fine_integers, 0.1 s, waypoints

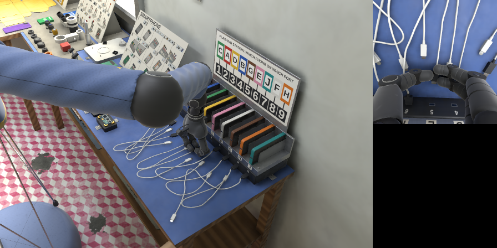R 725 -447 8, 3 1 -100, 3 100 1, 3, tips 0 -15 159, 15 6 158, -15 16 161. Base. Camera 107 -1206 1001, 45 60 -66, 81 -59 1
72501,-44732,756,513,31110,99,330,0,-1484,15880,1517,614,15799,-1517,1577,16121,0,0,0

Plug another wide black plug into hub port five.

74594,-44648,766,516,31093,82,0,0,-1007,15609,1517,660,15804,-1517,839,15772,-6,-4,-8
